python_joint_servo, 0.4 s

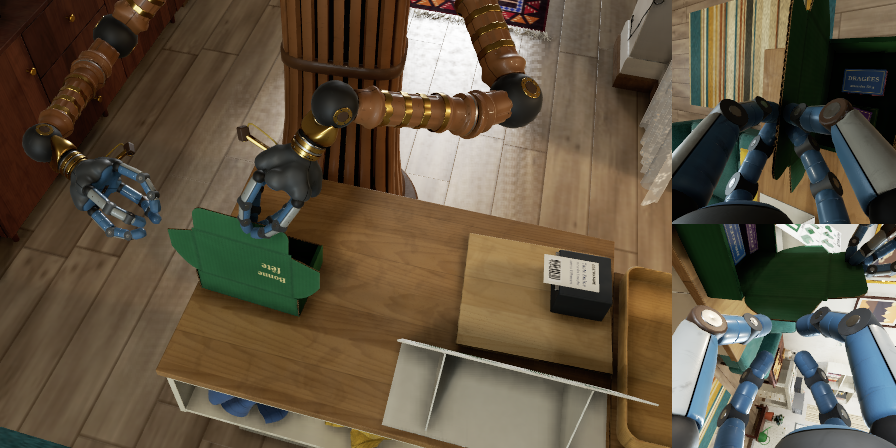R joints 70 45 -74 86 113 -65 -29, 749 -263 1024, 37 90 -24, 72 -11 69, 42, tips 0 -31 179, 30 0 178, 0 31 179, -31 0 179. L joints 35 67 -73 103 61 -73 99, 789 -9 1115, 41 -46 -79, -78 -63 -4, 5, tips 0 12 178, 14 -1 178, 1 -13 178, -13 1 178. Torso joints 402. Base. Camera 1537 283 2119, -61 -11 -78, -19 98 1
right.servo_j([1.224, 0.778, -1.298, 1.507, 1.978, -1.137, -0.509])
right.gripper.move(0.042)
right.move_thumb(0.000, -0.031, 0.179)
right.move_index(0.030, 0.000, 0.178)
right.move_middle(0.000, 0.031, 0.179)
right.move_ring(-0.031, 0.000, 0.179)
left.servo_j([0.610, 1.163, -1.281, 1.800, 1.068, -1.274, 1.723])
left.gripper.move(0.005)
left.move_thumb(0.000, 0.012, 0.178)
left.move_index(0.014, -0.001, 0.178)
left.move_middle(0.001, -0.013, 0.178)
left.move_ring(-0.013, 0.001, 0.178)
torso.move(0.402)
base.move(0.000, 0.000, 0.000)

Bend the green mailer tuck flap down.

right.servo_j([1.220, 0.780, -1.296, 1.502, 1.979, -1.137, -0.510])
right.gripper.move(0.045)
right.move_thumb(0.000, -0.032, 0.179)
right.move_index(0.032, 0.000, 0.178)
right.move_middle(0.000, 0.032, 0.179)
right.move_ring(-0.032, 0.000, 0.179)
left.servo_j([0.742, 1.055, -1.392, 1.980, 0.814, -1.109, 1.622])
left.gripper.move(0.000)
left.move_thumb(0.000, 0.003, 0.173)
left.move_index(-0.001, 0.002, 0.170)
left.move_middle(0.000, 0.000, 0.170)
left.move_ring(-0.001, -0.003, 0.171)
